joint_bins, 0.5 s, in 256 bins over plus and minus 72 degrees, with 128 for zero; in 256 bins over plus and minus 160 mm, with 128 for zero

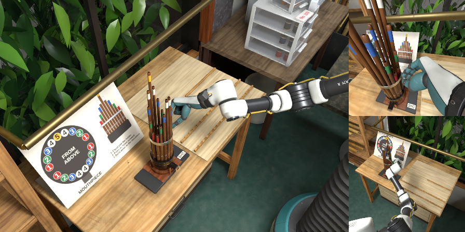R joints 29 36 78 6 -59 83, 604 -558 221, 62 12 -77, 27 -96 7, 0, tips 15 39 124, 24 54 125, 6 53 125, -10 43 56, -22 41 51. Torso joints 360. Base. Camera 1003 69 1136, -35 -54 -76, -84 55 0

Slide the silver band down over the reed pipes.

128 128 127 128 129 128 0 128 128 128 128 128 128 128 128 128 128 128 128 128 128 128 128 128 128 128
